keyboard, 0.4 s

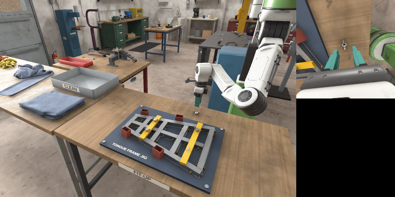R 311 573 929, 0 100 0, 45 0 89, 42. Base. Camera 658, -1 50 87, 100 1 0

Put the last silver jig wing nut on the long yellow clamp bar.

> f4 s1
